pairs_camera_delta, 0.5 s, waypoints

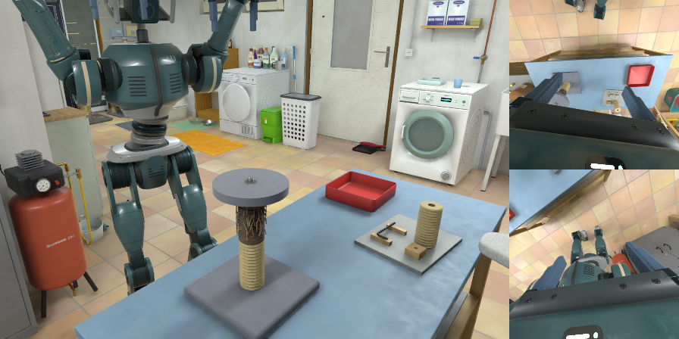R -343 -397 958, 1 93 36, -85 20 -49, 110. L -56 -394 1033, 1 93 36, 85 -20 49, 110. Base. Camera 587, -1 -93 -36

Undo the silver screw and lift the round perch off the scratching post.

R: position x=+0 y=-1 z=+0 | L: position x=+0 y=-1 z=+0 | base forward=+28 left=-18 turn_left=-0.2
